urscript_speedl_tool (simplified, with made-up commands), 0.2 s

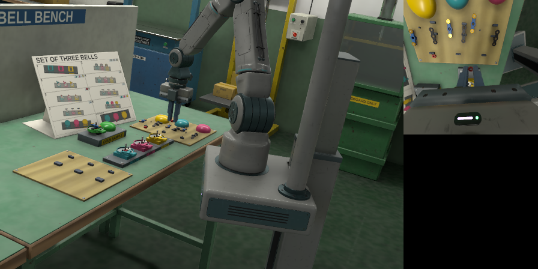R -26 521 1656, 0 100 0, 94 0 -33, 11. Base. Camera 595, 5 32 94, 99 -15 0

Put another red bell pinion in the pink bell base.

speedl(in_tool([-0.229, -0.033, -0.013, 0.00, -0.01, 0.14]), a=5)
rq_move(239)
set_base([0.000, 0.000, 0.00])
